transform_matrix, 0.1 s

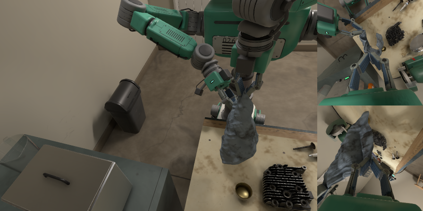R 500 29 1032, 58 68 -45, -79 34 -50, 3. L 564 51 1171, -1 0 -100, 18 98 0, 3. Base. Camera 951 66 1529, -56 -42 -71, -43 88 -19
right matrix: 0.189 -0.795 0.577 0.500 -0.650 0.339 0.680 0.029 -0.736 -0.503 -0.453 1.032; gripper: 0.003
left matrix: -0.984 0.179 -0.006 0.564 0.179 0.984 -0.001 0.051 0.006 -0.002 -1.000 1.171; gripper: 0.003
base: 0.000 0.000 0.000

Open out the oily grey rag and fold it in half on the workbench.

right matrix: 0.193 -0.814 0.548 0.493 -0.690 0.284 0.666 0.022 -0.698 -0.507 -0.507 1.038; gripper: 0.000
left matrix: -0.997 0.064 -0.031 0.553 0.064 0.998 0.001 0.054 0.031 -0.001 -1.000 1.169; gripper: 0.000
